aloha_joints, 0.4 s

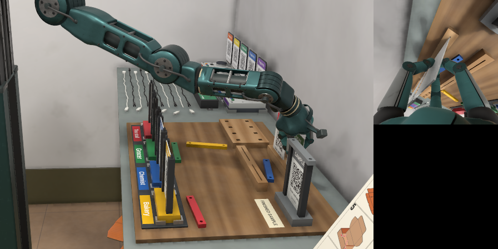R joints 27 62 30 37 -53 148, 710 -216 95, 19 24 -95, -98 6 -18, 0, tips 0 -10 153, 6 3 152, -6 3 152. Torso joints 621. Base. Camera 202 -1348 633, 16 92 -36, 99 -16 5
[0.476, 1.088, 0.519, 0.650, -0.925, 2.585, 0.00, 0.000, -0.010, 0.153, 0.006, 0.003, 0.152, -0.006, 0.003, 0.152, 0.621, 0.000, 0.000, 0.000]

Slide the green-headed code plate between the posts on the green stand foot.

[0.476, 1.089, 0.496, 0.662, -0.904, 2.567, 0.05, 0.000, 0.007, 0.143, -0.013, -0.007, 0.137, 0.013, -0.007, 0.138, 0.649, 0.000, 0.000, 0.000]
